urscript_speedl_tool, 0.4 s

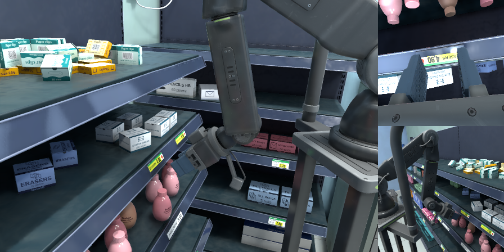R -3 315 621, -73 64 24, -32 0 -95, 40. Camera 1102, 1 33 94, 100 -4 0

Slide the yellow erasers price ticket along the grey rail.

speedl(in_tool([0.004, 0.000, -0.019, 0.00, 0.00, 0.00]), a=5)
rq_move(0)
